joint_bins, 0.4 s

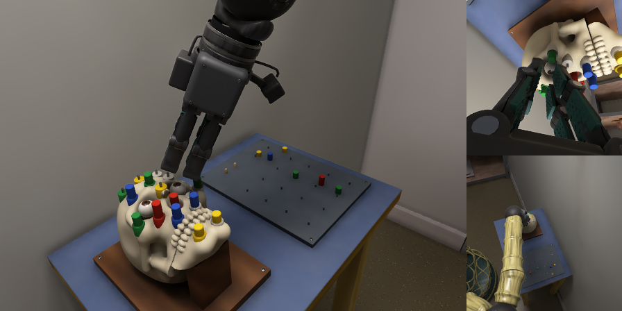R joints 125 30 74 123 -78 -56 38, 588 96 176, 25 34 -90, -81 59 0, 17. Torso joints 460. Camera 240 244 414, 71 -46 -54, -57 -82 -5

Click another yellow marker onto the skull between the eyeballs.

130 146 129 120 137 116 110 55 128
